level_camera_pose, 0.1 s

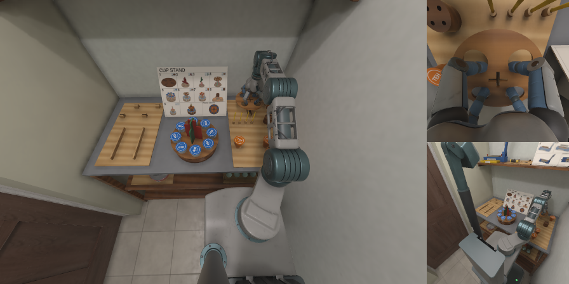R 240 625 742, 0 100 6, -72 -4 70, 63, tips 0 -41 157, 41 0 157, 0 41 157, -41 0 157. Base. Camera 729, 0 84 54, 100 0 0
R560656436500600506428496570063t500500500i500500500m500500500r500500500 B500500500

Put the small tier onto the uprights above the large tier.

R552648429500600505430496571048t500518494i472500489m500472488r528500489
